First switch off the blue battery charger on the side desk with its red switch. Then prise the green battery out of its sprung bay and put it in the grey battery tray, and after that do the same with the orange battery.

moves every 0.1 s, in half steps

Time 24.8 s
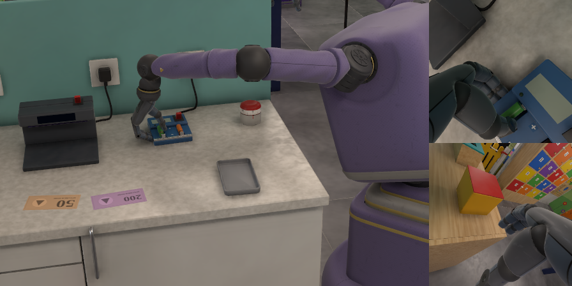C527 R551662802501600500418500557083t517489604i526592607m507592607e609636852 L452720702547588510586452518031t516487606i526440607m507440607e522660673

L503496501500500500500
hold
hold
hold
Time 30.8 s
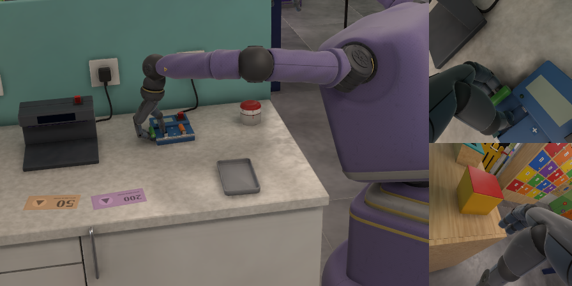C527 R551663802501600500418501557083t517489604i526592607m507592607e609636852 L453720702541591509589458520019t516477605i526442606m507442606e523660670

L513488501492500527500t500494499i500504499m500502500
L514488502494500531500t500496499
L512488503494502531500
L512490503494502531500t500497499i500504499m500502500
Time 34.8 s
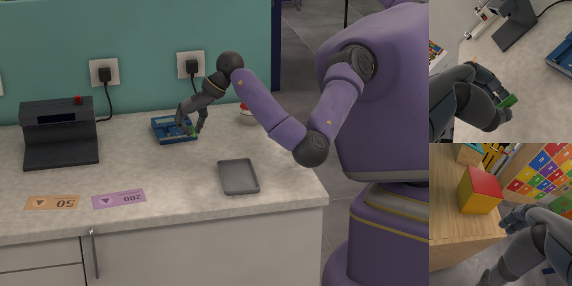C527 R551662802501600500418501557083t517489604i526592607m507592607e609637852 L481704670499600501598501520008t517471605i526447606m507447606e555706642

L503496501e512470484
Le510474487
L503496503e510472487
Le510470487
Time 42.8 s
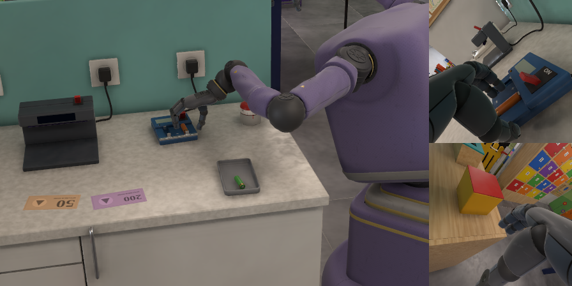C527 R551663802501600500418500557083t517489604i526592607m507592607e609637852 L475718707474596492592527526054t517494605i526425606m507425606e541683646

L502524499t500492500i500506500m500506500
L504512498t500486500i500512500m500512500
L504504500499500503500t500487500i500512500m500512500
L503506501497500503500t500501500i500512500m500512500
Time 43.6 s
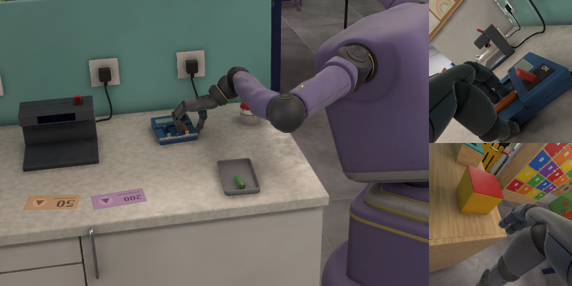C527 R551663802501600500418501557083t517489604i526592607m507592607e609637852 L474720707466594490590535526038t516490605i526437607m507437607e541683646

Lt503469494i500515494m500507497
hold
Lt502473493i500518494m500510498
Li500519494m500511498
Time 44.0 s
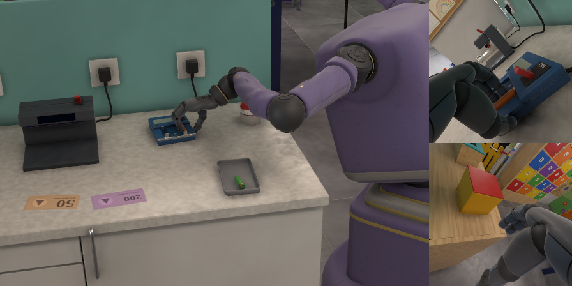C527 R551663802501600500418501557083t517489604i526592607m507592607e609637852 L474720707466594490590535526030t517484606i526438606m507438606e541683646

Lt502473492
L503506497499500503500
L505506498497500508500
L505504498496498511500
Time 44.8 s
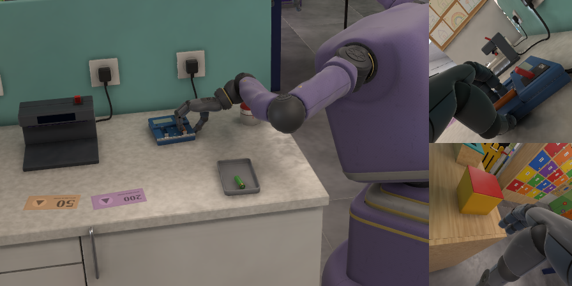C527 R551662802501600500418500557083t517489604i526592607m507592607e609637852 L475720707454588487584548525029t517483605i526438607m507438607e541683646

hold
hold
hold
Lt502475493
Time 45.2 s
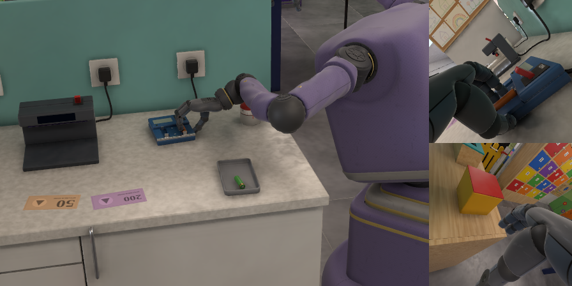C527 R551662802501600500418500557083t517489604i526592607m507592607e609637852 L475719707453587487584548524029t517483605i526438607m507438607e541683646

hold
hold
hold
hold
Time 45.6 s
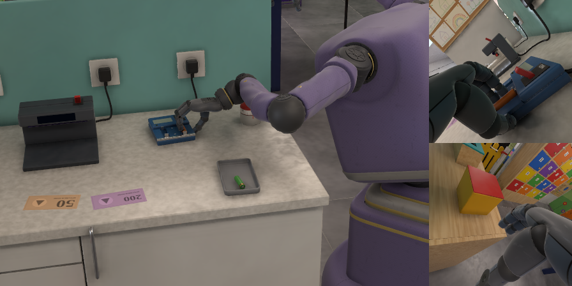C527 R551662802501600500418500557083t517489604i526592607m507592607e609637852 L475719707453587487584548524029t517483605i526438607m507438607e541683646

hold
hold
hold
hold
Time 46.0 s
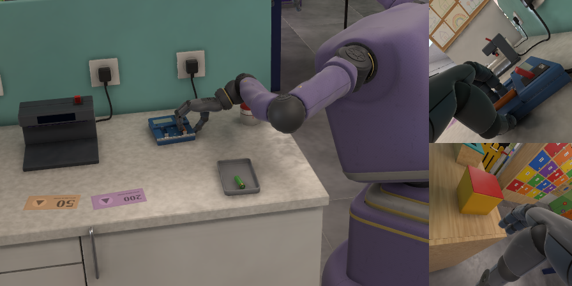C527 R551662802501600500418501557083t517489604i526592607m507592607e609637852 L475719707453587487584548524029t517483605i526438607m507438607e541683646

hold
hold
hold
hold
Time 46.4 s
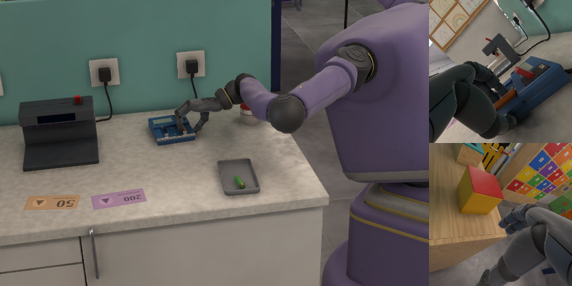C527 R551662802501600500418501557083t517489604i526592607m507592607e609637852 L475719707453587487584548524029t517483605i526438607m507438607e541683646

hold
hold
hold
hold
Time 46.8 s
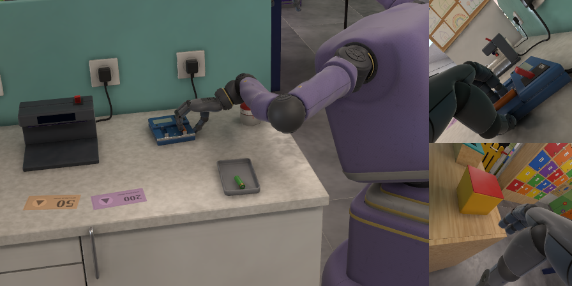C527 R551662802501600500418500557083t517489604i526592607m507592607e609637852 L475719707453587487584548524029t517483605i526438607m507438607e541683646

hold
hold
L502496499500500500500
hold
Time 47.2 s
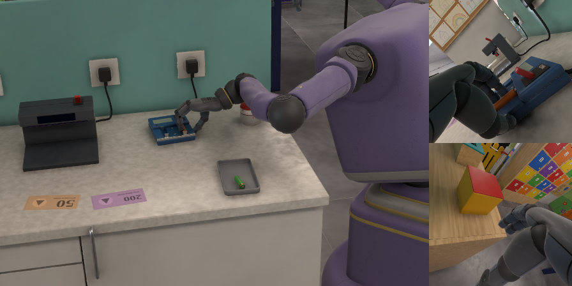C527 R551663802501600500418501557083t517489604i526592607m507592607e609637852 L475719707454588487584548524029t517483605i526438606m507438606e541683646

hold
hold
L503496501
hold
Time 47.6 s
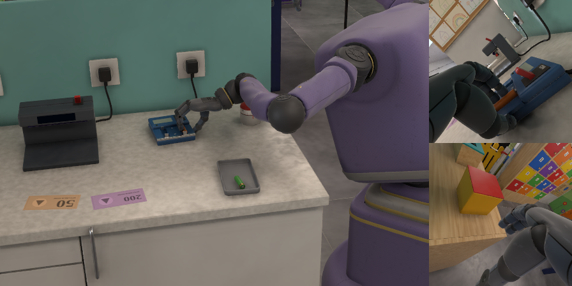C527 R551662802501600500418501557083t517489604i526592607m507592607e609637852 L475719707454588487584548524029t517483605i526439606m507439606e541683646

Lm500511497
Lt502479495i500516495m500509498
Lt501484497i500512496m500507498
Lt500491499i500507498m500504499
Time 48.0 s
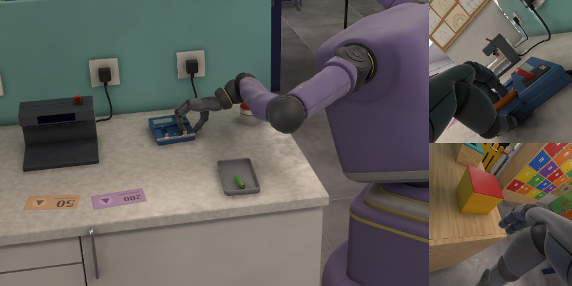C527 R551662802501600500418500557083t517489604i526592607m507592607e609637852 L475719707453588487584548524030t516484606i526439606m507439606e541683646

Lt500499500i500501500m500501500
Lt500501500i500498500m500498500
Lt500503500i500496500m500496500
hold
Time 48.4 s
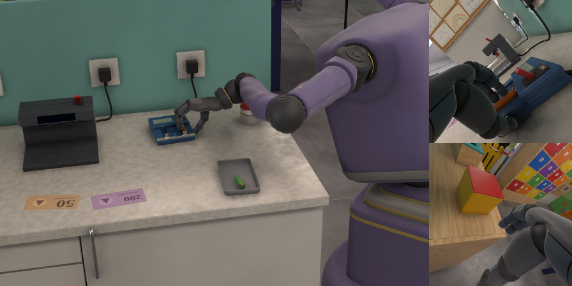C527 R551662802501600500418500557083t517489604i526592607m507592607e609637852 L475719707454588487584548524036t516487606i526436607m507436607e541683646

hold
L502496499
Lt500499500
L502498499500500496500
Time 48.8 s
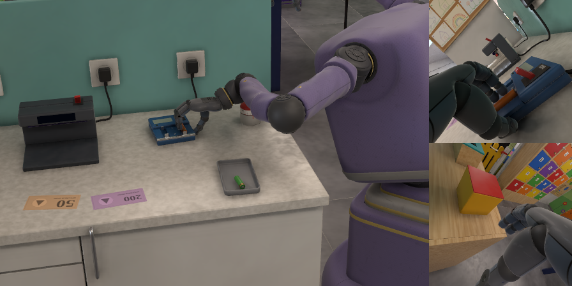C527 R551662802501600500418501557083t517489604i526592607m507592607e609637852 L475719707454588487584548524037t516487606i526435607m507435607e541683646

L497502499503500488500
L495504498505500482500t500499500
L495502498505500481500
L497500497504500485500t501499500
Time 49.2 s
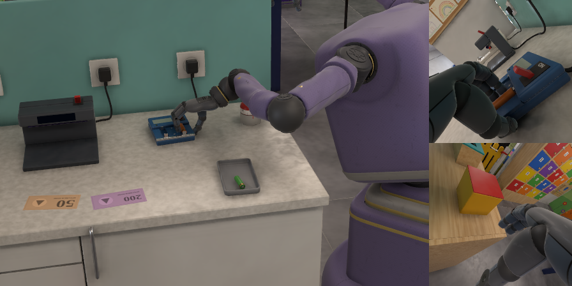C527 R551662802501600500418500557083t517489604i526592607m507592607e609637852 L474720707465593490590536525037t516487606i526435606m507435606e541683646

hold
Li500499500m500499500
L500504500499498498500i500504500m500504500
hold
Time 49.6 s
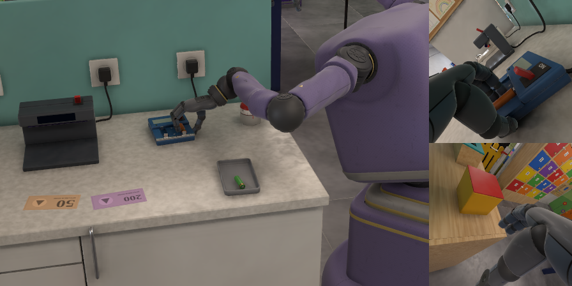C527 R551663802501600500418500557083t517489604i526592607m507592607e609637852 L473720707467594490590535526036t517487606i526435606m507435606e540683646

L502504499i500504500m500504500
Lt500499500i500505500m500505500
hold
Li500505500m500505500
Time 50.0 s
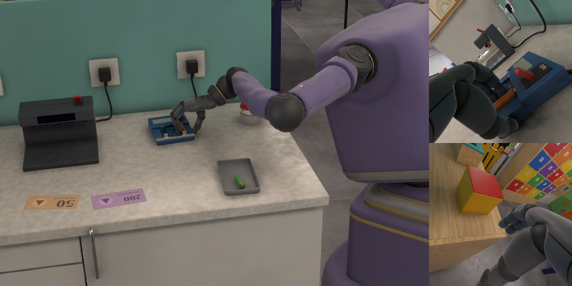C527 R551663802501600500418501557083t517489604i526592607m507592607e609637852 L473720707466594490590535526036t516488606i526437607m507437607e540683647

Lt501491499i500505499m500503499
Lt501482497i500511497m500506498
Lt502475494i500515494m500508497
Li500515495
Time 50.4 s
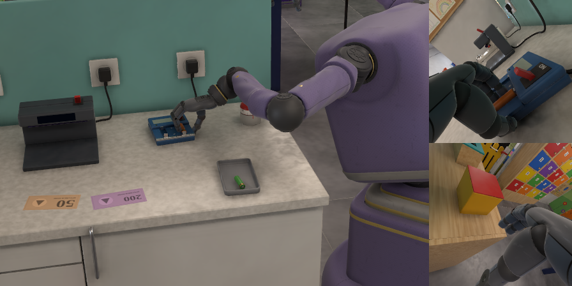C527 R551663802501600500418501557083t517489604i526592607m507592607e609637852 L473720707466594490590535526031t516485605i526438606m507438606e540683647

Lt502476494i500516495m500509498
hold
hold
L504504498499500503500
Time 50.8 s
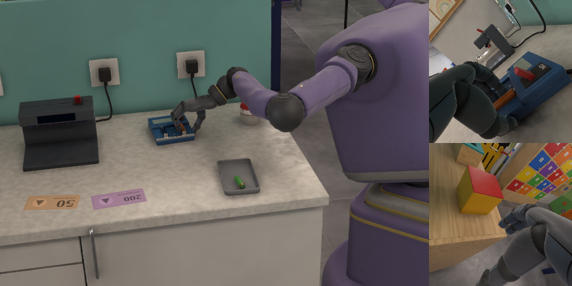C527 R551662802501600500418500557083t517489604i526592607m507592607e609637852 L473720707466594490590535526031t516485606i526439606m507438606e540683647

L504504498498500510500
L506502499497500512500
L506502499496500515500
L506502499496500515500
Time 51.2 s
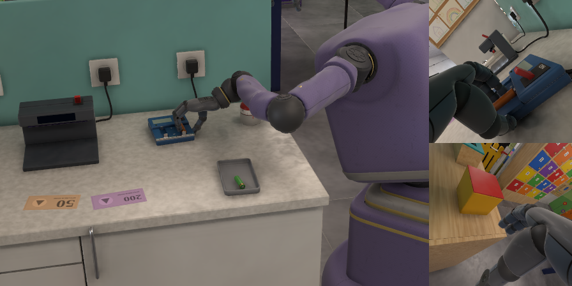C527 R551662802501600500418501557083t517489604i526592607m507592607e609637852 L474720707457589488586545525030t516484605i526438607m507438607e541683646

L506500499496500515500
Lt502478494
hold
L502496499500500500500t502478495
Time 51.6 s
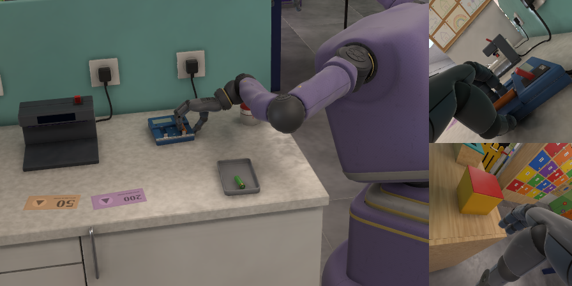C527 R551662802501600500418500557083t517489604i526592607m507592607e609637852 L474719707453587487584549524030t516483605i526438606m507438607e541683646

hold
hold
hold
hold
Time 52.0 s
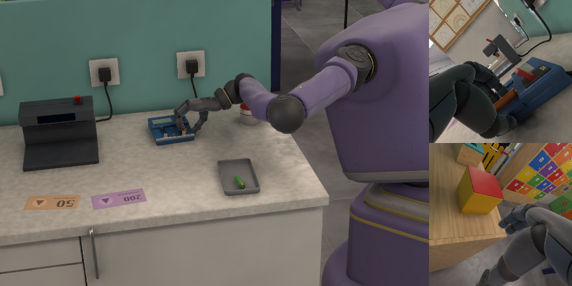C527 R551662802501600500418501557083t517489604i526592607m507592607e609637852 L474719707453587487584549524029t516484606i526439606m507439606e541683646

L503500501
L505502502
L507504501499500503500
hold
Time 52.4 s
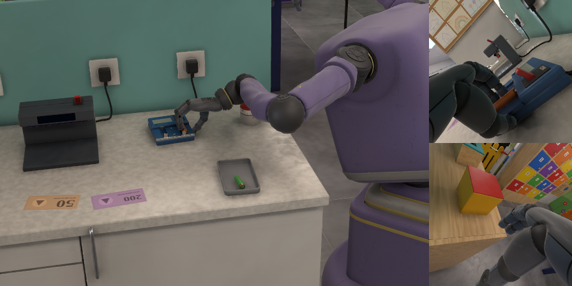C527 R551662802501600500418500557083t517489604i526592607m507592607e609637852 L474719707451586486583551524029t516483606i526439606m507439606e541683646

hold
L504504500499502498500
hold
hold
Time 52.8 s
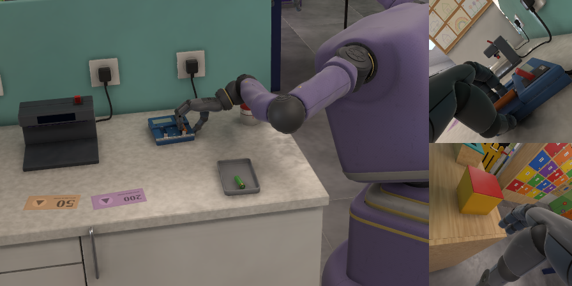C527 R551662802501600500418501557083t517489604i526592607m507592607e609637852 L474719707451586486583551523029t516483606i526439606m507439606e541684646

L502496499500500500500
hold
L503498501
Lt502479494
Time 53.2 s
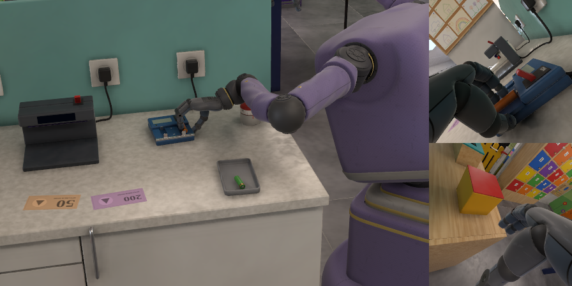C527 R551662802501600500418501557083t517489604i526592607m507592607e609637852 L474718707451586486583551523026t517482606i526441606m507441606e541684646

hold
Lt502482495i500511496m500505499
Lt501488497i500507498m500503499
Lt501493498i500504499m500500501
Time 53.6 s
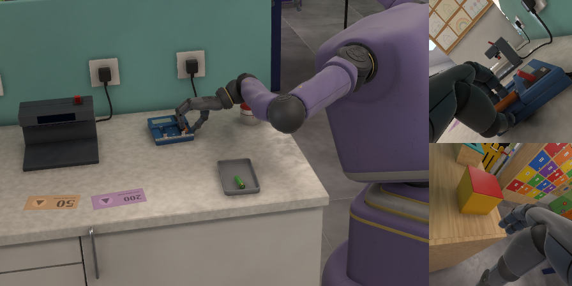C527 R551662802501600500418500557083t517489604i526592607m507592607e609637852 L475718707450586486582551523023t517480605i526442605m507442605e541683646

Lt501495499i500503499m500501500
Lt500498500i500501500m500501500
Lt500501500i500499500m500499500
Lt500503500i500497500m500497500
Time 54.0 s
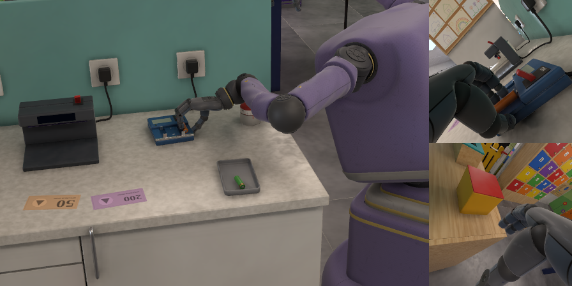C527 R551663802501600500418501557083t517489604i526592607m507592607e609637852 L474718707451586486583551523027t517482605i526440605m507440605e541684646

Lt500503500i500496500m500496500
Lt500503500
hold
hold
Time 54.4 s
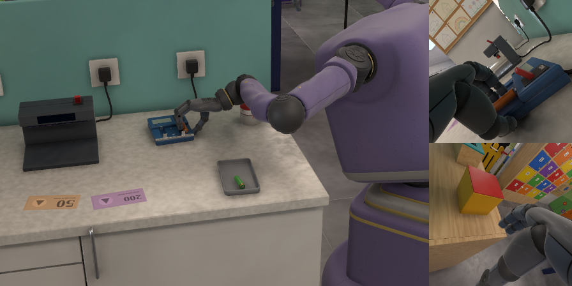C527 R551663802501600500418501557083t517489604i526592607m507592607e609637852 L474719707451586486583551523033t516485605i526437605m507437605e541684646

Li500498500m500498500
Li500498501m500498501
L502498499501500497500i500498501m500498501
L500502500503500488500
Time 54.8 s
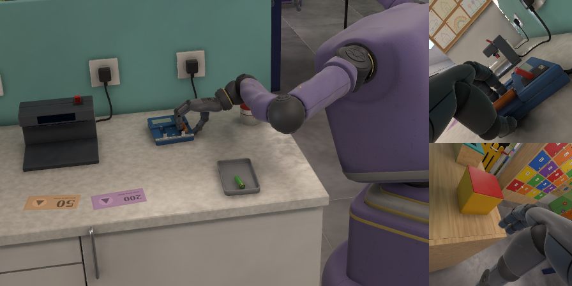C527 R551662802501600500418500557083t517489604i526592607m507592607e609637852 L474719707452587486583550523035t516485605i526435606m507435606e541684646

L497504499506500478500
L497502499506500478500
L497500499505500482500
L499498498504500489500
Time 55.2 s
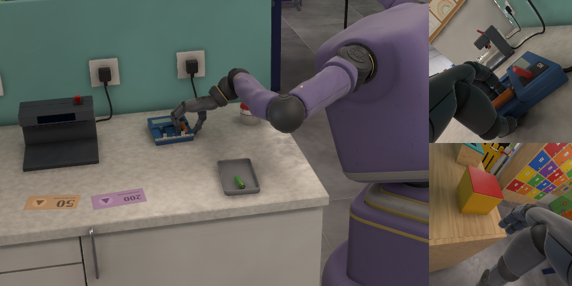C527 R551662802501600500418500557083t517489604i526592607m507592607e609637852 L474720707465593490590536525036t516485605i526434606m507434606e541683646

hold
hold
Lt500495500i500505500m500505500
hold
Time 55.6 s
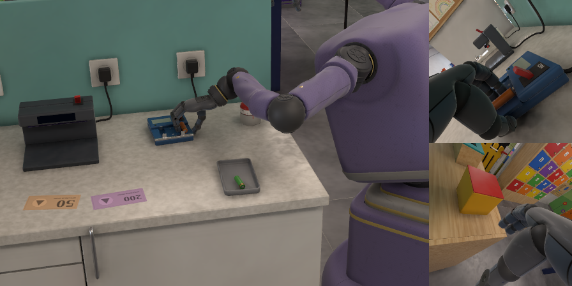C527 R551663802501600500418501557083t517489604i526592607m507592607e609637852 L473720707466594491590535525033t517484605i526435607m507435607e541683646

Li500505500m500505500
Lt500499500i500501500m500501500
Lt501494499i500504499m500502499
Lt501488498i500508498m500504499
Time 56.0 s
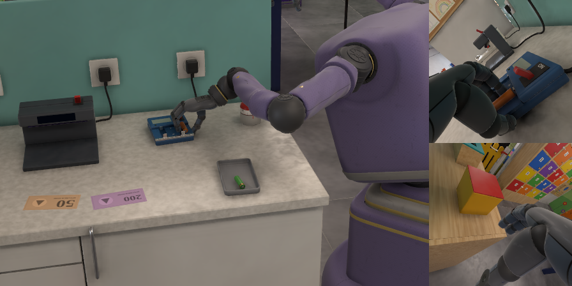C527 R551663802501600500418501557083t517489604i526592607m507592607e609637852 L474720707466594491590535525031t517482605i526436606m507436606e541683646

Lt501485497i500510497m500505499
hold
Lt501487497i500510497m500505499
hold
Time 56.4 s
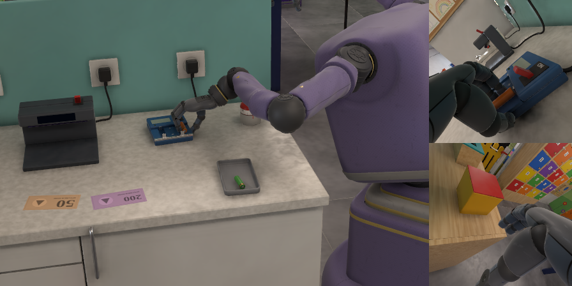C527 R551663802501600500418501557083t517489604i526592607m507592607e609637852 L474720707466594491590535525024t517478605i526439606m507439606e541683646

L504504498
L504498500498500505500t500490498i500509498m500504500
L504496500497500508500t500492498i500508498
L504496500496500511500t500493499i500507499
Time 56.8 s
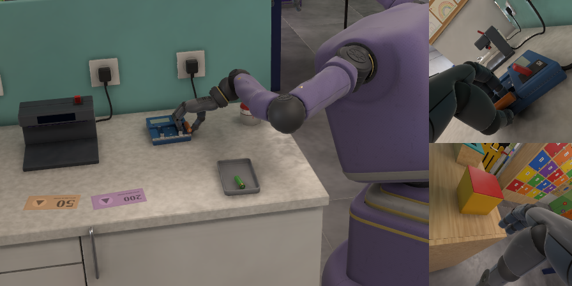C527 R551662802501600500418501557083t517489604i526592607m507592607e609637852 L474720707463592490589538525017t517475604i526443606m507443606e541683646

L505496502496500511500t500495499i500505499m500502500
L505496502498500510500t500499500i500502500m500501500
L504496500498500510500t499500500i500501500m500499500
Lt499501500
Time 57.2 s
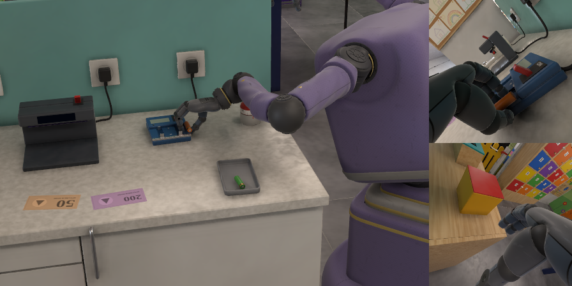C527 R551662802501600500418500557083t517489604i526592607m507592607e609637852 L474720707456589487586545524017t517475605i526442606m507442606e541684646

Lt499500500i500502500m500501500
Li500501500m500501500
hold
Lt500500501
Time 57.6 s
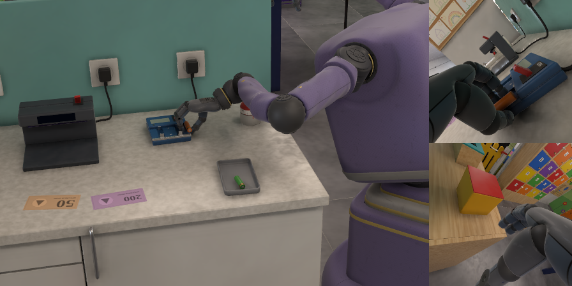C527 R551662802501600500418500557083t517489604i526592607m507592607e609637852 L474720707456589487586545524018t517476605i526443606m507443606e541684646

L503498501m500499500
Lt500501500
L502500499
hold
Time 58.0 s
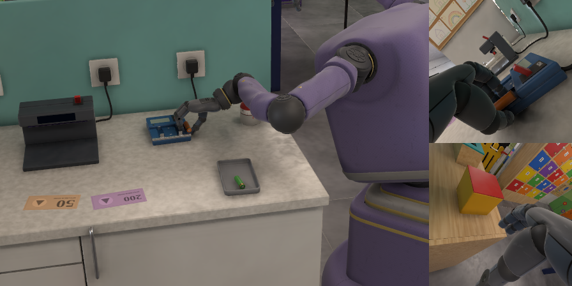C527 R551662802501600500418501557083t517489604i526592607m507592607e609637852 L474720707456589487586546524019t516477605i526442606m507442606e541684646

L502498499
hold
Li500500501
Lt500501500i500499500
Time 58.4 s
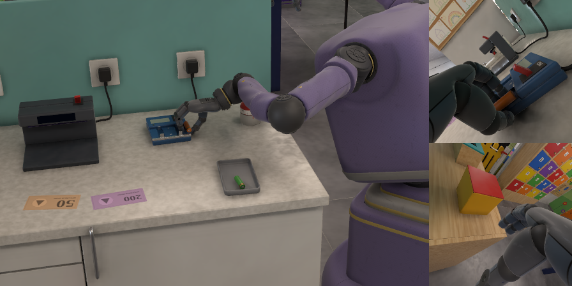C527 R551663802501600500418501557083t517489604i526592607m507592607e609637852 L474720707456589487586546524019t516477605i526442606m507442606e541684646

L503498501t500503500i500497500m500497500
L500496500503500492500t500505500i500495500m500495500
L497494499506500480500t500505500
L497490499508500473500m500497500
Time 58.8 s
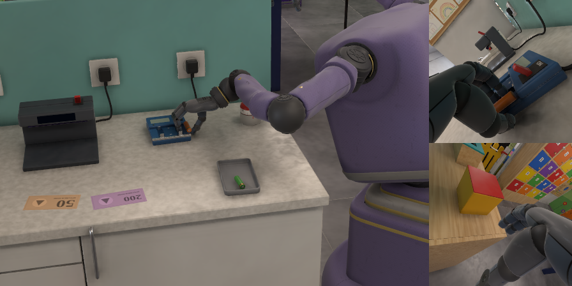C527 R551663802501600500418501557083t517489604i526592607m507592607e609637852 L474720707463592490589539525028t516481605i526438606m507438606e541683646

L497490499507500471500
L497490499509500470500
L497490499509498470500
L497490499509498470500
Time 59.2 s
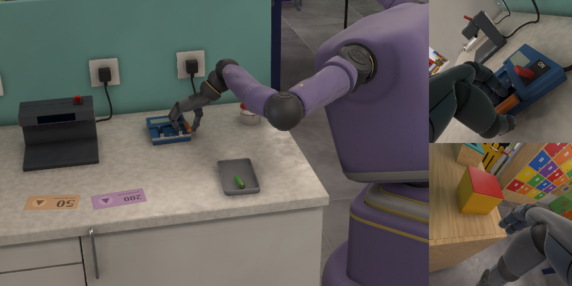C527 R551662802501600500418500557083t517489604i526592607m507592607e609637852 L473719706487599496595513527030t516483605i526437606m507437606e540682647

L499490498509500470500
L500492500506500480500
hold
L503496501499500498500
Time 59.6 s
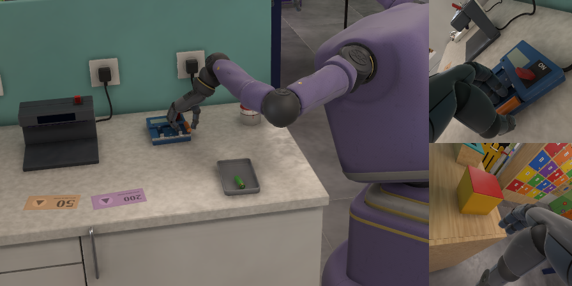C527 R551663802501600500418501557083t517489604i526592607m507592607e609637852 L473718707500600500596500527030t516483605i526437606m507437606e538680648

Lt501498500i500502500m500502500
L502498499t501495500i500504500m500504500
Li500504500m500504500
Lt500496500i500504500m500504500
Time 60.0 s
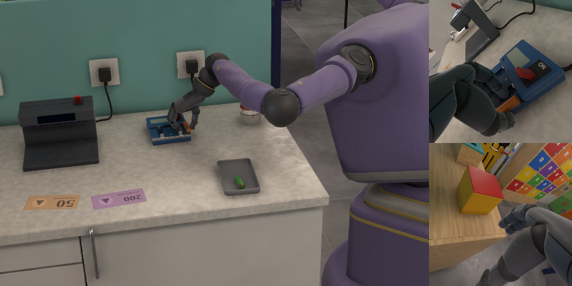C527 R551663802501600500418501557083t517489604i526592607m507592607e609637852 L473719706500600500596500527022t517478605i526441606m507441606e538680648

Lt500497500i500504500m500504500
Lt500497500i500504500m500504500
Lt500497500i500504500m500499500
Lt500497500i500504500
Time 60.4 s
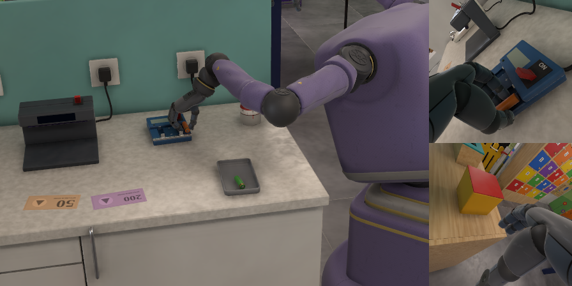C527 R551663802501600500418501557083t517489604i526592607m507592607e609637852 L473719706500600500596500527016t517476605i526444606m507444606e538680648

Lt500497500i500505500
Lt500502500
hold
hold
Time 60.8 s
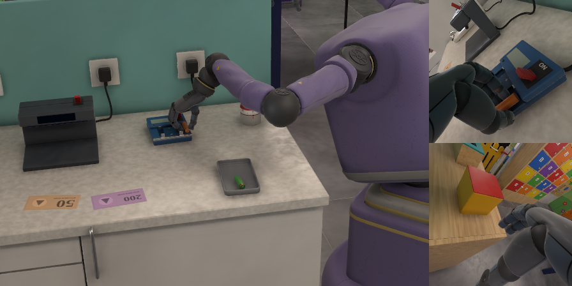C527 R551663802501600500418501557083t517489604i526592607m507592607e609637852 L473719706500600500596500527017t517476605i526444607m507444607e538680648

hold
Lt500498500i500501500m500501500
Lt500493499i500504499m500502500
hold
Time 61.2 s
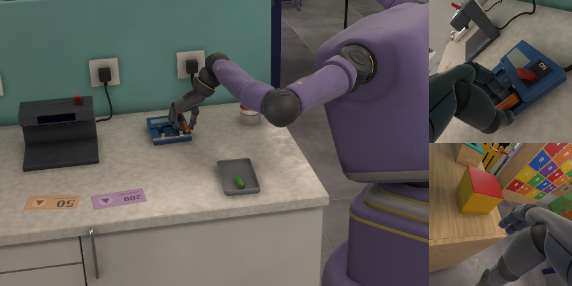C527 R551663802501600500418501557083t517489604i526592607m507592607e609637852 L473719706500600500596500527014t517475605i526445606m507445606e538680648

Li500505498m500503499
Lt500495499
hold
Li500504499
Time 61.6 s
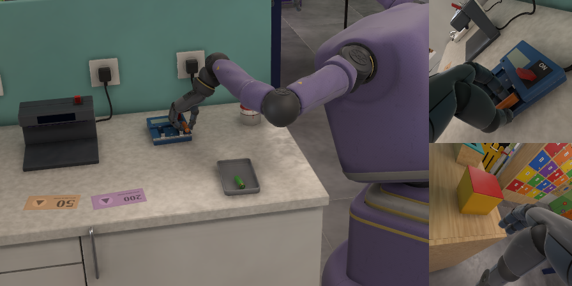C527 R551663802501600500418501557083t517489604i526592607m507592607e609637852 L473718706500600500596500527012t517474605i526446606m507446606e538680648

hold
Lt500495499
Lt501494499i500505499m500502500
Lt501493498
